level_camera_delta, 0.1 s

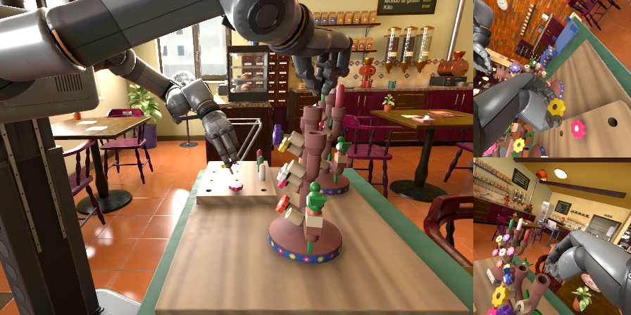R 149 30 490, 26 83 49, 80 -47 37, 0, tips 16 41 123, 24 52 124, 6 50 124, -13 42 61. L -27 227 666, 38 92 -7, -27 18 95, 29, tips 16 -22 123, 26 -70 125, 6 -65 124, -14 -42 57. Base. Camera 369, -1 31 95, 100 2 0

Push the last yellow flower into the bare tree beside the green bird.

R500500500t501502500i500498499m500499499r500500500 L517491450496500482485t504467489i498519494m500513494r500500500 B500500500
